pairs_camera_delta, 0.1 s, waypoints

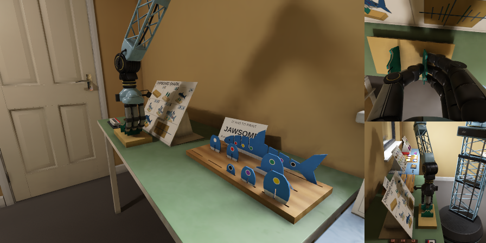R -230 19 842, 1 96 28, 56 22 -80, 0, tips 0 -13 175, 30 9 177, 0 7 178, -30 6 178. Camera 298, -2 -97 -25

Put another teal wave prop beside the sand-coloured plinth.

position x=-3 y=+2 z=+7 rotation rx=-6.2 ry=+1.2 rz=-3.9 thumb thumb_x=+0 thumb_y=+18 thumb_z=-9 index index_x=+0 index_y=-10 index_z=-4 middle middle_x=+0 middle_y=-11 middle_z=-4 ring ring_x=+0 ring_y=-11 ring_z=-5
